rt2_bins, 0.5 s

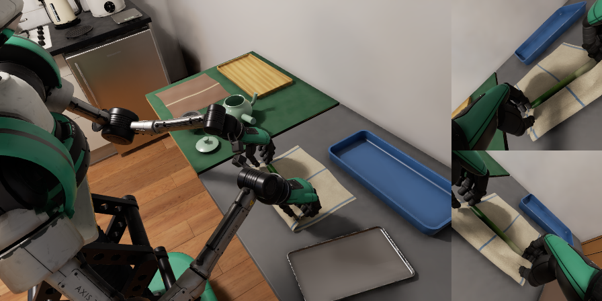R 501 -225 41, 0 0 -100, 100 9 0, 14, tips 15 33 124, 21 62 125, 4 63 125, -12 60 121, -28 62 109. L 521 -28 40, 0 0 -100, -99 10 0, 15, tips 16 -33 124, 21 -63 125, 4 -64 125, -13 -62 121, -27 -64 109. Base. Camera 234 -616 692, 23 71 -66, 88 -44 -17

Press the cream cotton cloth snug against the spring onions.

0 127 136 131 128 125 155 188 128 128 128 128 128 128 128 128 128 128 131 128 128 131 128 122 121 131 127 125 100 191 128 128 128 128 128 128 128 128 128 128 127 128 127 127 128 128 128 128
